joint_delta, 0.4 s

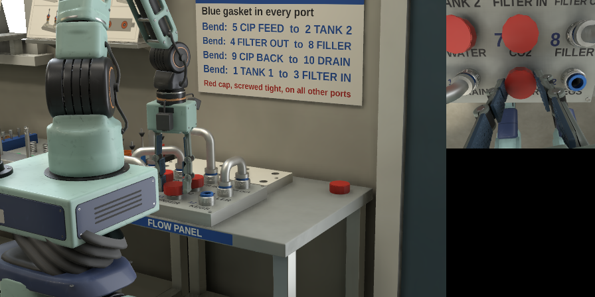R joints -34 25 -25 133 24 27 -25, 367 70 66, -1 0 -100, 25 -97 0, 46. Torso joints 356. Base. Camera -890 -911 527, 81 54 -24, 55 -83 -2

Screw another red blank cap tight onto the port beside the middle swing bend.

R395530383501608523894493 B500500500
